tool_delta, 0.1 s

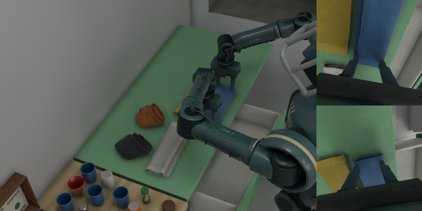R 165 1353 1535, 1 100 0, 89 0 -46, 52. L 74 1354 1350, 1 100 -1, 89 -1 -46, 52. Base. Camera 2174, -6 68 73, 100 8 0

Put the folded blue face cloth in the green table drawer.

R500500506500500500500 L500499507500500500500 B500500500
